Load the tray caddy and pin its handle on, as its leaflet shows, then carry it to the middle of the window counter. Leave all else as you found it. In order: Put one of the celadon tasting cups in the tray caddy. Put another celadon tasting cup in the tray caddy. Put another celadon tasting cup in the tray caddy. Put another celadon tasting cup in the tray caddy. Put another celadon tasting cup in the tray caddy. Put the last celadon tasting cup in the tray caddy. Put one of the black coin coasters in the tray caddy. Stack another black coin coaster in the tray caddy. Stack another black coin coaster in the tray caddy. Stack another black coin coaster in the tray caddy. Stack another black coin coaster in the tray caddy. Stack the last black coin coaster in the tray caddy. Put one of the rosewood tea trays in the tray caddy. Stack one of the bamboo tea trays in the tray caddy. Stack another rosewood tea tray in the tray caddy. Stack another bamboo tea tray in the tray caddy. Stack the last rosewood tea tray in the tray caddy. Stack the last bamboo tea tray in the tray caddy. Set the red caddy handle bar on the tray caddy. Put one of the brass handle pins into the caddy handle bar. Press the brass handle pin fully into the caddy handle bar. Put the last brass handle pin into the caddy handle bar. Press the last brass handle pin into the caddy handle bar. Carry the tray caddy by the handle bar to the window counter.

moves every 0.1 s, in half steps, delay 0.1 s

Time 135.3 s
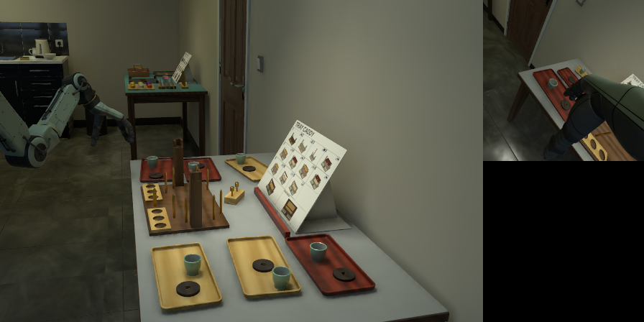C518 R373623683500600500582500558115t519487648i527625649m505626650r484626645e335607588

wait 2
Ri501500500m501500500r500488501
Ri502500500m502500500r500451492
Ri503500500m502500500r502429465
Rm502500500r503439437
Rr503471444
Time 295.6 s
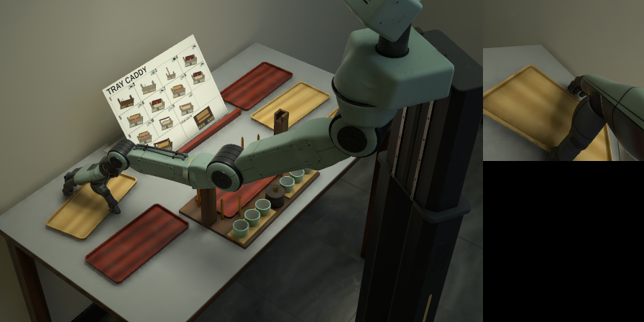C541 R386879642497600502410497544115t519469637i527641639m505643639r483643634e493804597

Rt500507504i500489507m500489507r500489508
Rt500496498i500499501m500489507r500488507
Rt500497498i500497501m500500499r500498501
Rt500507502i500495501m500500497r500498500
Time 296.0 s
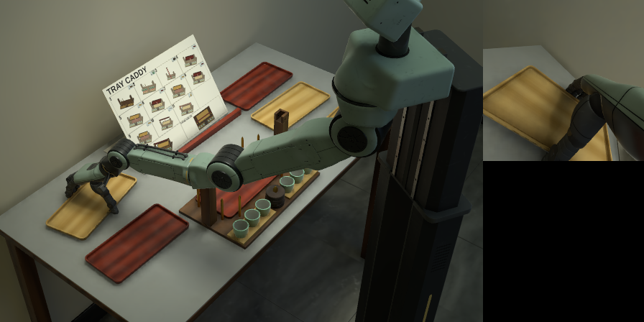C541 R386879642497600502410496543115t520470639i527635644m505633648r483632643e493804597

Rt500516507i500490503m500497498r500499500
Rt500516506i500489503r501494502
Rt500517505i500485505m500491503r501493502
Rt500519505i500484506m500491503
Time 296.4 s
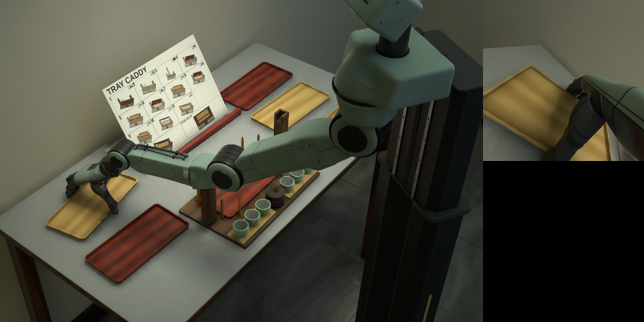C541 R386879642497600502410497543115t520474641i527634644m505633645r484633642e493804597

Rt499518505m500491503r500493502
Ri499483506
Rt498517504
R500498500
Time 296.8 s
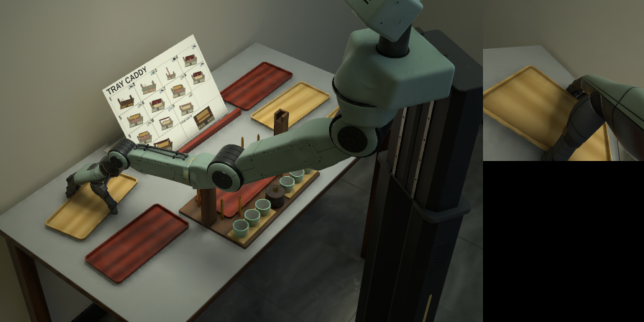C541 R386879642497600502410496543115t521476641i527634644m505633646r483632642e494804597

R500466500
R500430500t497515504i500481506r501492502
R506406500
R518404500t495515504
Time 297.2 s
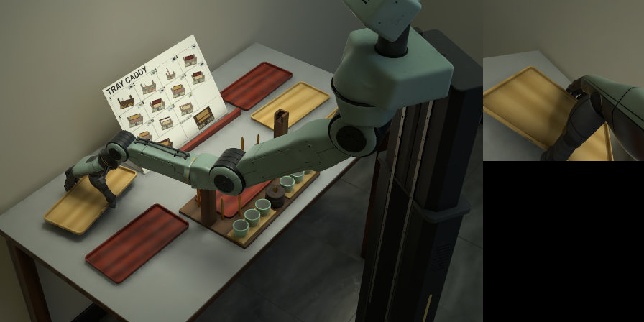C541 R387867642497600502410496543115t522476641i527634644m505633646r483632642e496808595

R526408502500502498500
R542424504t494515504m501491502
R558436506498502500500
R572444506498504500500
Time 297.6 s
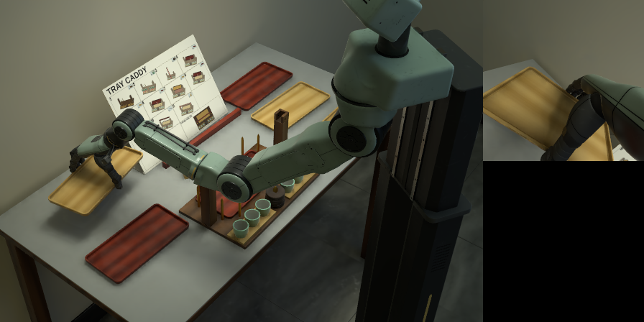C541 R396850643497600502411496545115t521475641i527634645m505632646r484632642e502814595

R584450509500504498500
R596458509500504498500
R606460511498506498500
R616458511498506498500
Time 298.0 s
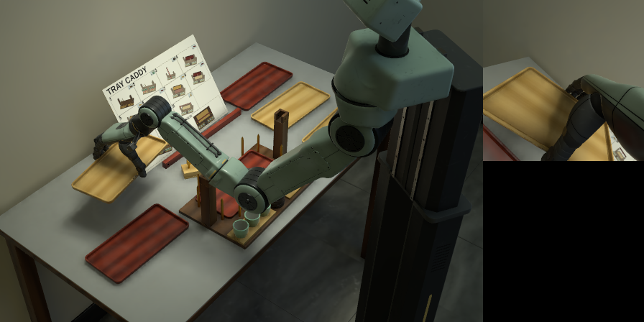C541 R417840645496600502413496548115t520475641i527634645m505632646r484632642e514823594

R620456511498504498500
R622456511498504496500t495514503i500483505r501491503
R620456513500506496500
R618458513500506498500
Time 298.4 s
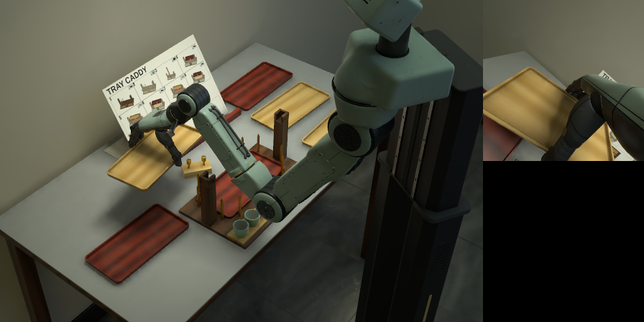C541 R444831648496600502415496552115t520475641i527634645m505632646r484632643e526830594

R620460513498506498500
R622460513498506496500i500482505r500489503
R622470521498506496500
R622486529498506496500
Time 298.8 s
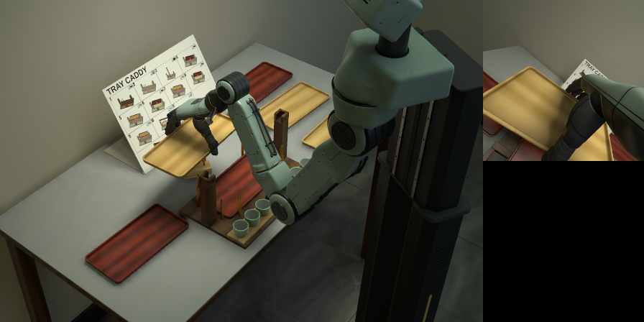C541 R471823651496600502417496556115t520475641i527634645m505632646r484632643e537833596

R620506535500506498500
R614524539500506498500
R588546533
R558568522500502498500
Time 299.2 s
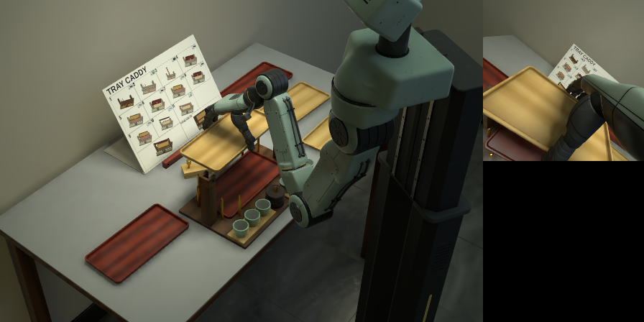C541 R495829659497600502419496559115t520475641i527634645m505632646r483632643e550837594

R530582512500502498500t494513503m501492501r501489503
R512584504
R504572500
R502556500
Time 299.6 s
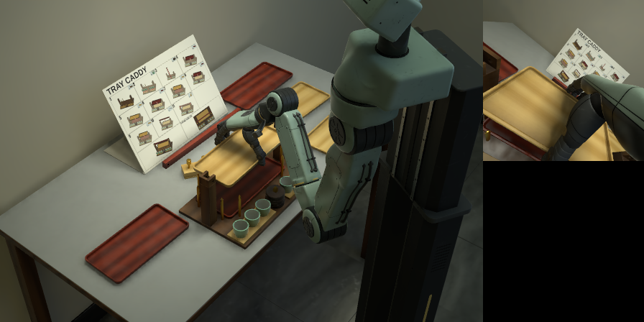C541 R499847660497600501420497559115t520475641i528633645m505632646r484632643e557841583

R500530500
R500510500
hold
Rt495512503r500488503
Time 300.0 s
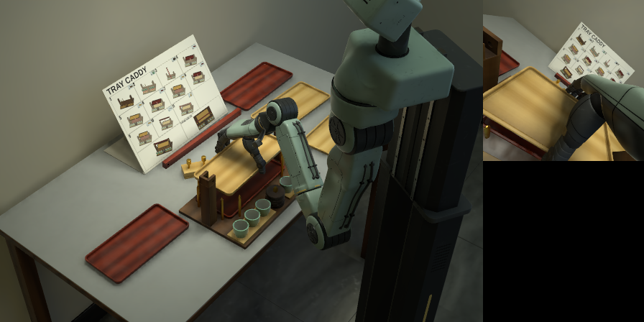C541 R499851660497600502420497559115t520475641i528633645m505632646r484632643e558842580

hold
R500508500500500502500
R498518502500498504500
R498524502
R500526500
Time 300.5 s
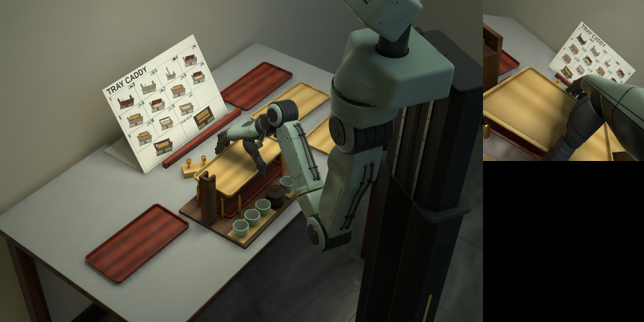C541 R499854661496600502419496559115t520475641i528633645m505632646r484632643e559842578

R500536500
R500550500
R500556498
R502554498
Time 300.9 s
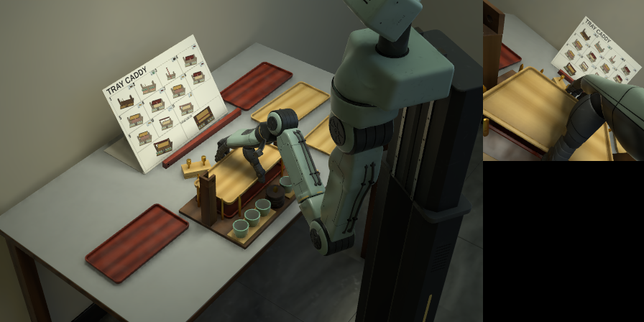C541 R499864661496600501419496559115t520475641i528633645m505632646r484632643e561843574

R502542500t496512503
R500528500
R500512500
hold
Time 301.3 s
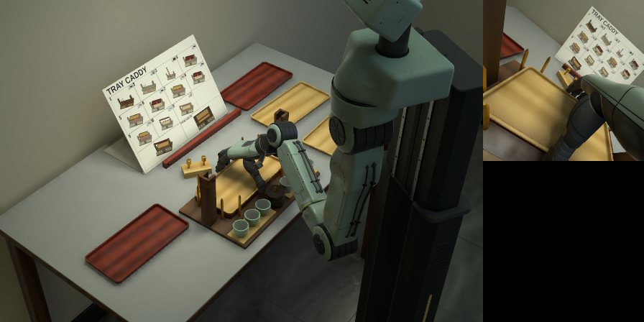C541 R499872661496600502419496559115t520475641i528633645m505632646r484632643e562843572

hold
R500500500t500507503i500490504m500496501r500493502
Rt500501500i500499500m500499500r500499500
Rt500500499i500501500m500501500r500501500
Rt499500499i500501499m500501499r500501499
Rt499500499m500501499r500501499
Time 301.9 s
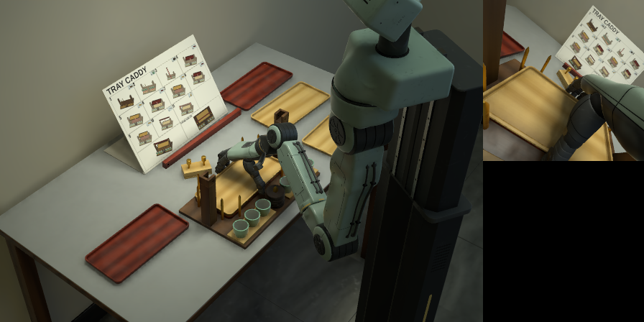C541 R499872661496600502419496559115t521473640i528636644m505634646r484633642e562843572

Rt499499499i500500499m500501499r500501499
Rt498496498i500504497m500504497r500504497
Rt495495497i500508494m500508493r500508494
Rt498496497i500506495m500507495r500508494
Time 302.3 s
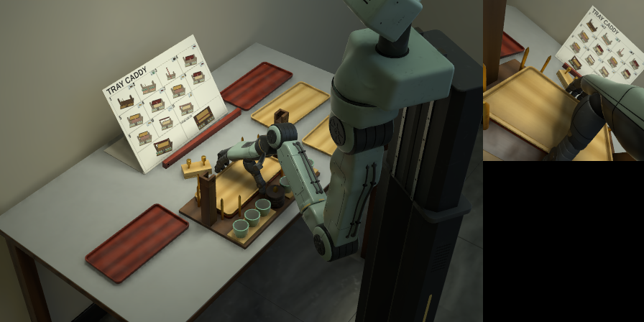C541 R499872661496600502419495559115t519469638i528639641m505638642r483637639e562843571

Rt501500499
R500482498t502503501i499500500m500501500
R500446498i500499501
R496416490498498500500i500499501
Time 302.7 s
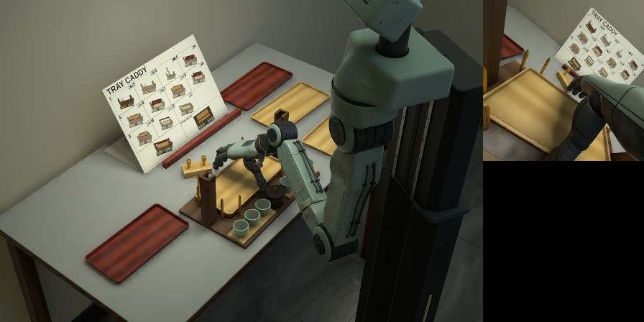C541 R499867660496600502419495559115t519471637i527642638m505642640r483643635e562843573

R486402470498494500500
R474410442500488500500t500496498i500503497m500503497r500503497
R463438412500482498500t500495498i500504497m500504497r500504497
R455460392498480498500
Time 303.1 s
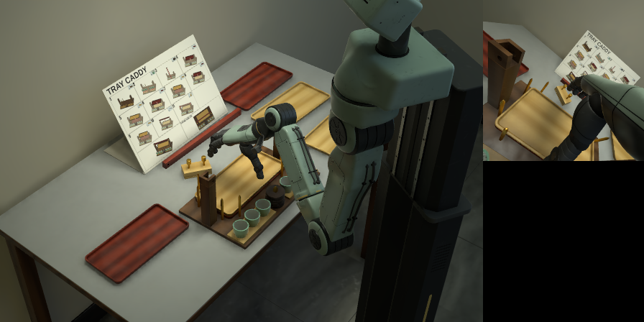C541 R493849648496600502414495552115t519468637i527643637m505644637r483645633e559843575

R451472388498478500500
R451476388498478500500
R453476388498478498500
R453474386498478498500
